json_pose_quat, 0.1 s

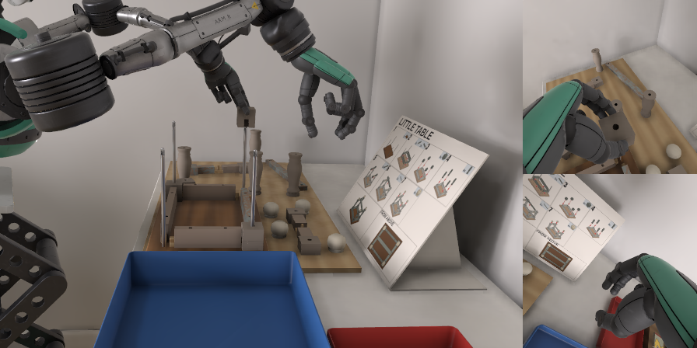R 544 -434 306, 2 0 -100, 94 -33 2, 31, tips 15 24 124, 24 70 125, 6 70 126, -10 40 66, -21 39 59. L 598 12 273, 44 -19 -88, -41 -91 -1, 37, tips 18 -17 125, 20 -70 126, 4 -69 125, -10 -40 66, -21 -39 60. Base. Camera 80 -1121 459, 43 86 -27, 90 -44 4
{"right": {"position": [0.544, -0.434, 0.306], "rotation": [0.008, 0.815, 0.579, 0.009], "gripper": 0.031, "thumb": [0.015, 0.024, 0.124], "index": [0.024, 0.070, 0.125], "middle": [0.006, 0.070, 0.126], "ring": [-0.010, 0.040, 0.066], "little": [-0.021, 0.039, 0.059]}, "left": {"position": [0.598, 0.012, 0.273], "rotation": [0.049, 0.947, -0.202, 0.245], "gripper": 0.037, "thumb": [0.018, -0.017, 0.125], "index": [0.020, -0.070, 0.126], "middle": [0.004, -0.069, 0.125], "ring": [-0.010, -0.040, 0.066], "little": [-0.021, -0.039, 0.060]}, "base": [0.000, 0.000, 0.000]}

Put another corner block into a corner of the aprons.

{"right": {"position": [0.544, -0.435, 0.306], "middle": [0.006, 0.070, 0.125]}, "left": {"position": [0.597, 0.011, 0.274], "gripper": 0.022, "thumb": [0.017, -0.031, 0.124], "index": [0.020, -0.066, 0.125], "middle": [0.005, -0.060, 0.122], "ring": [-0.010, -0.040, 0.065]}}
